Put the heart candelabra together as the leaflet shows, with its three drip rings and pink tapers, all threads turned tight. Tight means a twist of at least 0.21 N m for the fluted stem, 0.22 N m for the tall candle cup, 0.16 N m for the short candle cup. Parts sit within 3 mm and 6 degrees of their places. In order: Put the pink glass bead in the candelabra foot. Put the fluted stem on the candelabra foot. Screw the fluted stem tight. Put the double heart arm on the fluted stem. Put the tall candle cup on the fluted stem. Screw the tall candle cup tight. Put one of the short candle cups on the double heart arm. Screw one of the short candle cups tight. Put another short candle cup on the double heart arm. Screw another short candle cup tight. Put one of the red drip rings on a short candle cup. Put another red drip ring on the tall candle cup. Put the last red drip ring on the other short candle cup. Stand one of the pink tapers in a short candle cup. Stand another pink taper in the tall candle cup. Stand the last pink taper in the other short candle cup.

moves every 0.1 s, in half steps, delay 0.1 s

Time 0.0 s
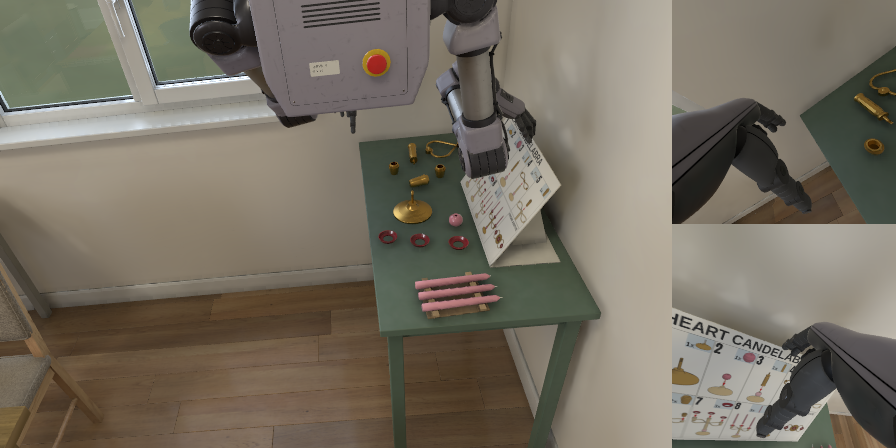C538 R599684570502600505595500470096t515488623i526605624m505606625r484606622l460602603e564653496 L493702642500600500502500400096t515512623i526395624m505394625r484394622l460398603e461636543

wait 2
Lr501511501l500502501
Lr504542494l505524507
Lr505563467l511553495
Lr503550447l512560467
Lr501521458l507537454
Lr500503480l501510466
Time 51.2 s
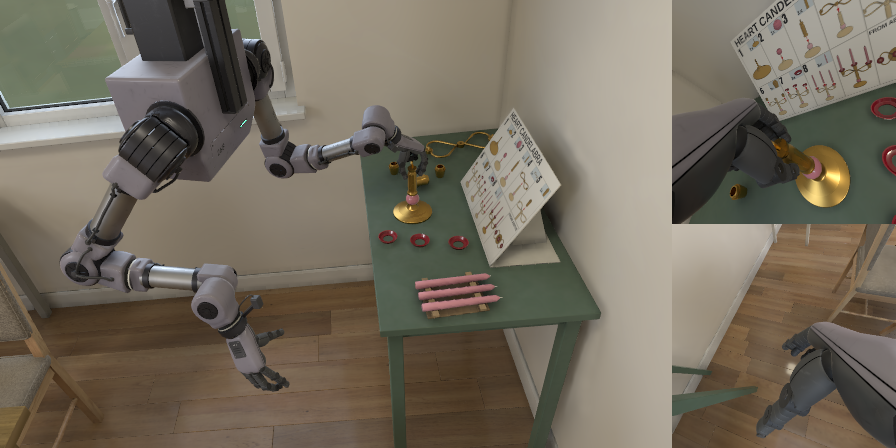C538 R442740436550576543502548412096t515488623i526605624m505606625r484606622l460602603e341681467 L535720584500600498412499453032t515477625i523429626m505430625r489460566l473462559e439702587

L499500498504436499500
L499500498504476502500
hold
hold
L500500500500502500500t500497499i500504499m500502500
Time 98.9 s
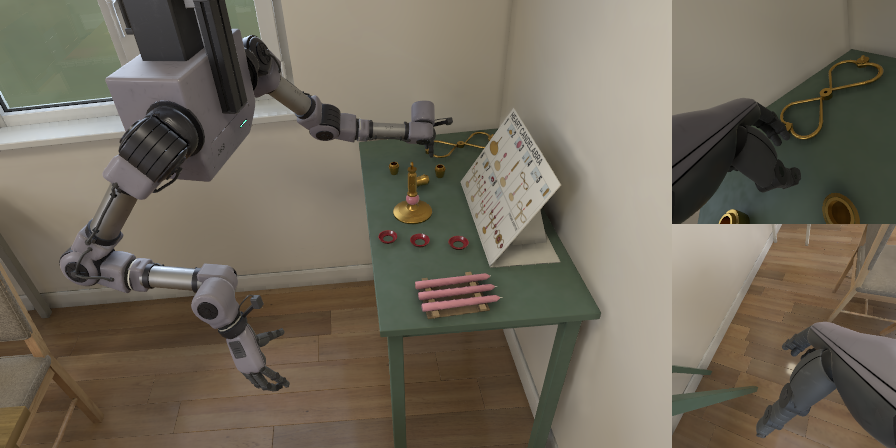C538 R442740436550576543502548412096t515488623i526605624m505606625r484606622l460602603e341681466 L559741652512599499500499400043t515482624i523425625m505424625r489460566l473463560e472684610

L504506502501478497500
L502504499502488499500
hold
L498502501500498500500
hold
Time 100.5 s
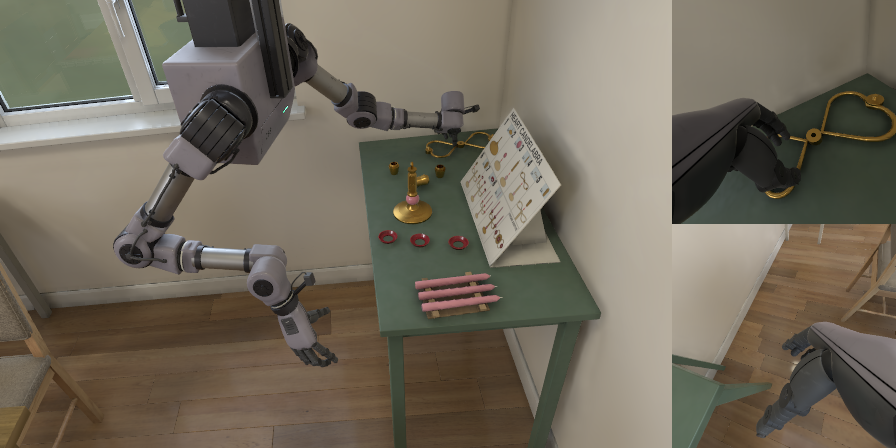C538 R472740452548575544504548413096t515488623i526605624m505606625r484606622l460602603e370681479 L583743672513599502518500402043t515482624i523425625m505424625r489460566l473463560e503682622

B517516503
hold
hold
L489518498 B500500500
L490530499500498500500
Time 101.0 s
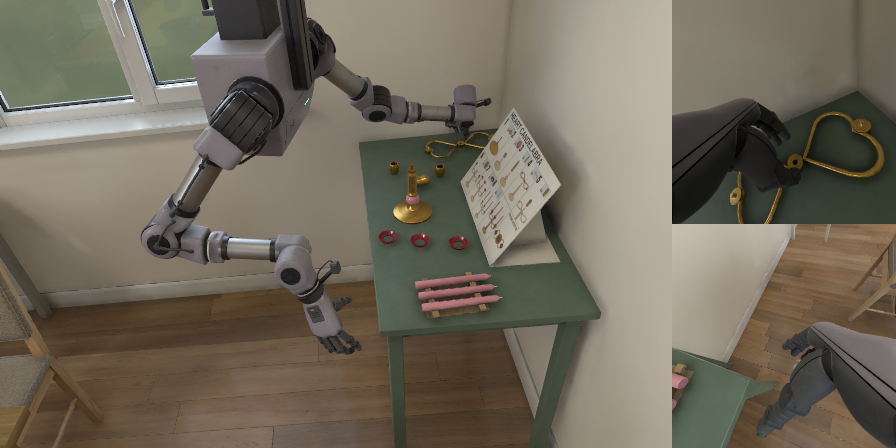C538 R483740458548576545505548413096t515488623i526605624m505606625r484606622l460602603e381681484 L592743678513599502519500402043t515482624i523425625m505424625r489460566l473463560e512682628

L496534501
L497538499
L496538498
L500528500
L504514502502500499500
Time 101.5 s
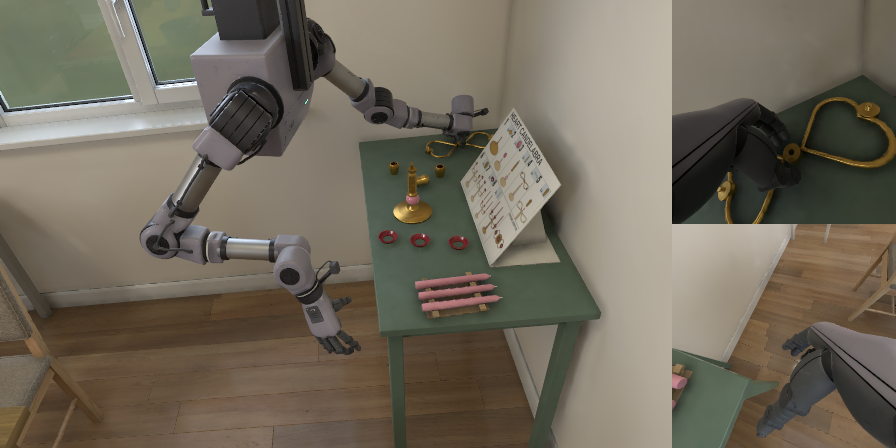C538 R483740457548576545505548413096t515488623i526605624m505606625r484606622l460602603e381681484 L590752678513599502519499402043t515482624i523425625m505424625r489460566l473463560e515682625

hold
L499504498m500499501
hold
Lt500498500i500501500m500500501
Lt500495500i500505500m500503501
Lm500504501
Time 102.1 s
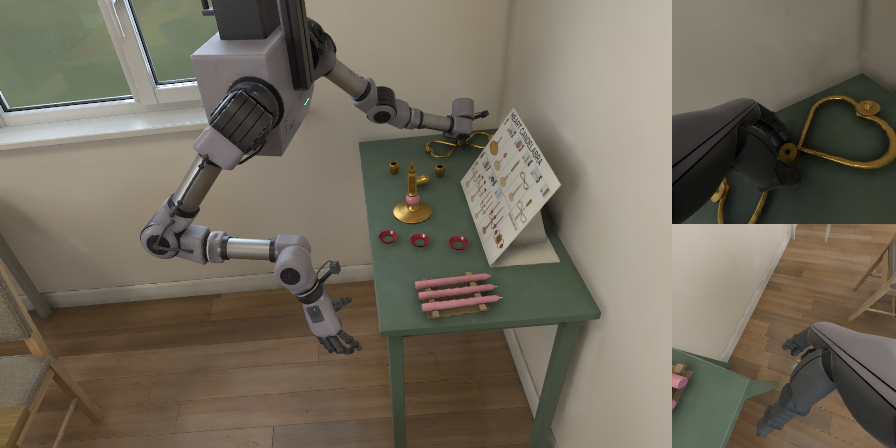C538 R483740458548576545505548413096t515488623i526605624m505606625r484606622l460602603e381681484 L591753679513599503519500402042t515482624i523425625m505426625r489460566l473463560e516681624

Lt500495500i500504500
Lt500496500i500504500m500505500
Lt500496500i500504500m500505500
Lt500496500i500504500m500505500
Lt500496500i500505500m500505500
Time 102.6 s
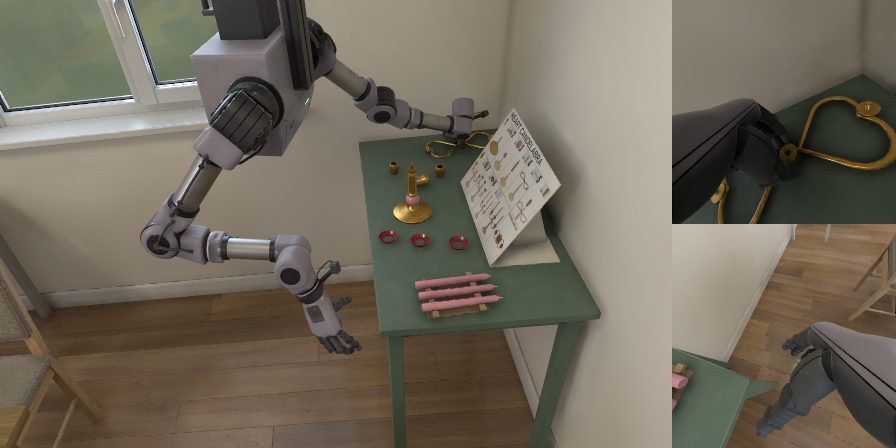C538 R483740458548575545505548413096t515488623i526605624m505606625r484606622l460602603e381681484 L591753679513599503519501402029t515475624i522432625m505430625r489460566l473463560e516681624

Lt500501500i500504500m500504500
L498504497i500502500m500504500
Li500499500m500504501
Lm500504501
Lm500504501
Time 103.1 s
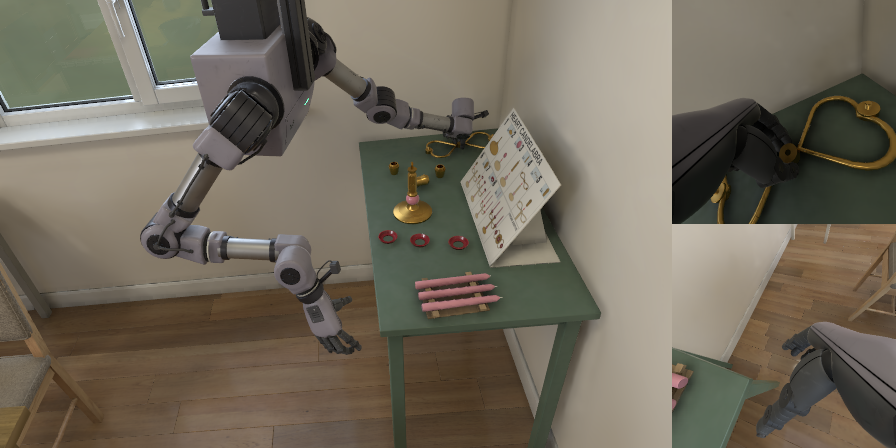C538 R483740458548575545505548413096t515488623i526605624m505606625r484606622l460602603e381681484 L591753679513599503519500402025t515475625i522435626m505436625r489460566l473463560e516681624

Lm500505500
Lm500506500
Lt501490498i500505499m500504498r500500499l500500499
Lt502480495i499510497m500508496r500500497l500500498
Lt502473491i499513496m500511494l500500497
L499502496m500512494r500500497
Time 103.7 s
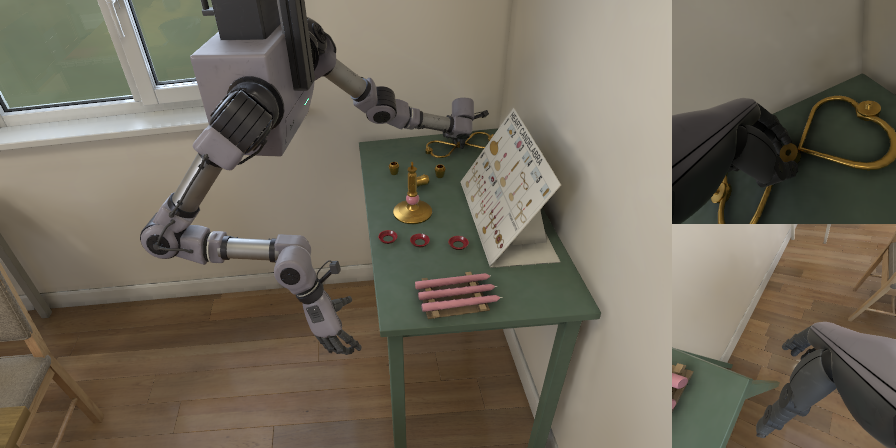C538 R483740458548576545505548413096t515488623i526605624m505606625r484606622l460602603e381681484 L591753679513599503519500402020t515473624i522436625m505440625r489460564l473463558e516681624

L499486496i499513496m500513494r500500497l500500497
L501468497
L501444502t503479494i499513496m500511495r500500497l500500498
L501426502500502500500t503477492i499514495m500512494r500499497l500499498
L498422489501508502500l500499498
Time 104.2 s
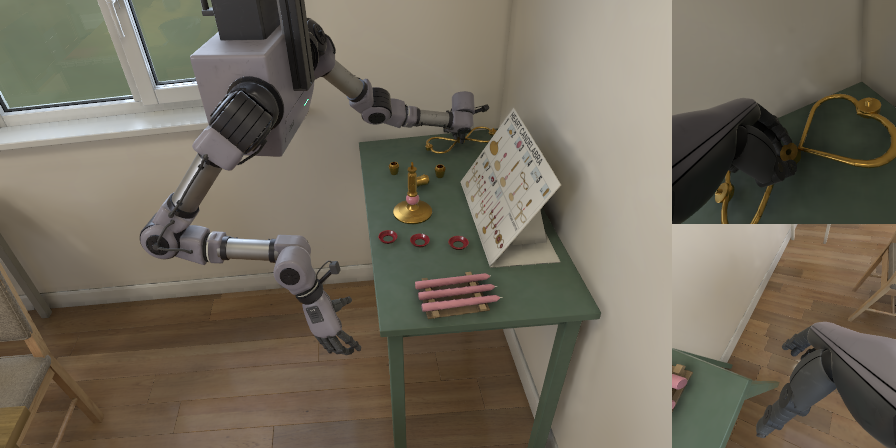C538 R483740458548576545505548413096t515488623i526605624m505606625r484606622l460602603e381681484 L591745678513599503519500402019t514471624i522436625m505441625r489460559l473463555e512682627

L495426477502514506500r500499498l500499498
L490428463504522509500t503477492r500499498l500499498
L485426452507530510500
L476428449508534512500
L471428449509536513500r500499499l500499499
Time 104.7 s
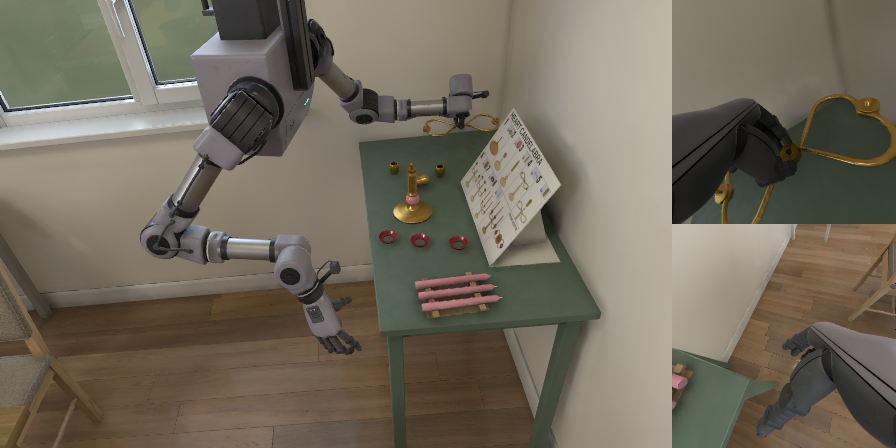C538 R483740458548576545505548413096t515488623i526605624m505606625r484606622l460602603e381681484 L588726669508600505500505400018t514471624i522436625m505441625r488458556l473461552e503685633

L471434457509534513500
L472440461509532513500
L474446464509532513500
L480450466509532511500
L487458473507526507500
